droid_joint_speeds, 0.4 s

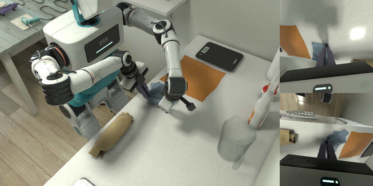R joints 114 24 -105 124 -92 58 -77, 368 22 961, 23 31 -92, -4 95 31, 7. L joints 101 -10 -107 42 -66 110 -125, 478 27 961, -31 29 -91, 3 -95 -31, 8. Torso joints 338. Base. Camera 864 -595 1837, -44 51 -74, 77 64 -3

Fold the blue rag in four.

[-0.03, 0.13, -0.15, 0.11, -0.10, 0.00, -0.04, 0.95, -0.12, -0.18, 0.01, -0.22, -0.02, -0.09, -0.04, 0.95, 0.000, 0.000, 0.000, 0.000]
